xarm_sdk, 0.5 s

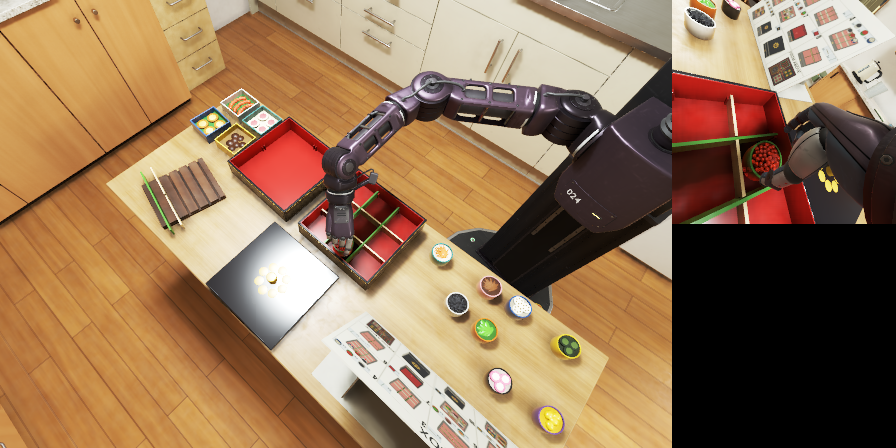R 586 -273 81, 0 0 -100, 52 85 0, 43, tips 12 1 105, 12 78 105, 5 36 62, -8 34 55, -18 33 47. Base. Camera 824 19 879, -27 -38 -89, -83 56 2
arm.set_servo_cartesian([586.0, -272.8, 81.0, -179.7, 0.0, 148.3])
arm.set_gripper_position(452)
arm.move_thumb(12.4, 1.4, 104.5)
arm.move_index(12.3, 77.5, 105.3)
arm.move_middle(5.1, 36.2, 62.2)
arm.move_ring(-8.4, 34.0, 54.9)
arm.move_little(-18.3, 33.2, 47.3)
base.move(0.0, 0.0, 0.0)

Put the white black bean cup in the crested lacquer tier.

arm.set_servo_cartesian([538.9, -182.4, 108.6, -179.7, -0.1, 148.3])
arm.set_gripper_position(451)
arm.move_thumb(12.4, 1.6, 104.5)
arm.move_index(12.4, 77.9, 105.2)
arm.move_middle(5.1, 36.3, 62.6)
arm.move_ring(-8.4, 33.4, 55.8)
arm.move_little(-18.3, 33.2, 49.2)
base.move(0.0, -0.2, 0.0)
